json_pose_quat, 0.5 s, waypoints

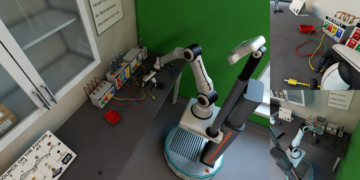R 558 -29 888, -27 29 -92, 73 68 0, 9, tips 25 45 155, 25 89 157, 9 62 105, -14 57 94, -31 55 85. Base. Camera 70 903 2049, 39 -55 -73, -86 -51 -7
{"arm": {"position": [0.558, -0.029, 0.888], "rotation": [0.186, -0.391, -0.898, -0.080], "gripper": 0.009, "thumb": [0.025, 0.045, 0.155], "index": [0.025, 0.089, 0.157], "middle": [0.009, 0.062, 0.105], "ring": [-0.014, 0.057, 0.094], "little": [-0.031, 0.055, 0.085]}, "base": [0.000, 0.000, 0.000]}

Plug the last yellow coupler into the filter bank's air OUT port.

{"arm": {"position": [0.554, -0.026, 0.876], "rotation": [0.189, -0.390, -0.897, -0.082], "thumb": [0.024, 0.045, 0.155], "ring": [-0.014, 0.058, 0.093], "little": [-0.030, 0.055, 0.085]}}
